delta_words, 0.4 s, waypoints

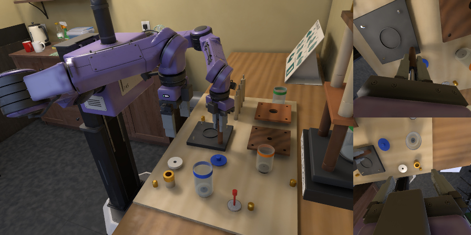R -34 364 558, 0 100 0, -39 0 -92, 94. L 109 512 731, 0 100 0, 62 0 -78, 19. Base. Camera 627, -6 53 85, 99 10 0

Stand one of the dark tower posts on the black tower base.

R left 1 L down 1 away 1 cw 62 close 19 B500500500
